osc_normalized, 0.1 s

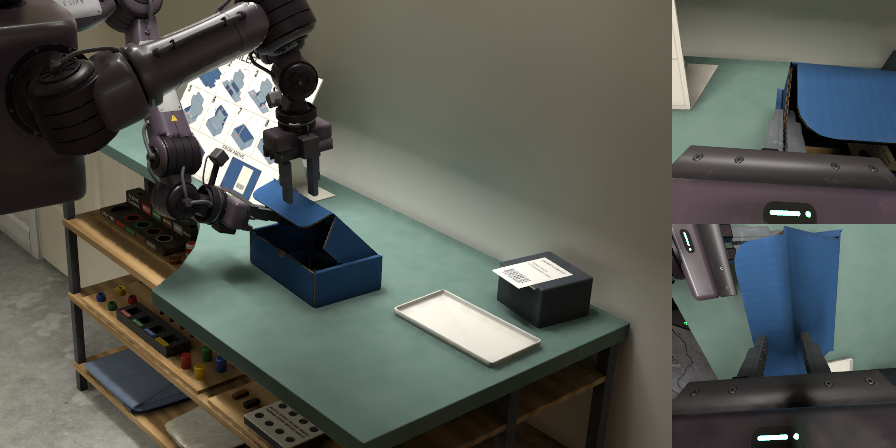R 546 -16 179, 7 0 -100, 100 -1 7, 40. L 557 96 93, 94 1 -34, 1 -100 1, 2. Base. Camera -408 -1536 901, 51 76 -40, 83 -55 3

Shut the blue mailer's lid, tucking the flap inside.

[0.004, -0.002, -0.019, 0.001, 0.002, 0.007, 0.27, 0.000, 0.000, 0.000, 0.000, 0.000, 0.000, 0.99, 0.000, 0.000, 0.000]
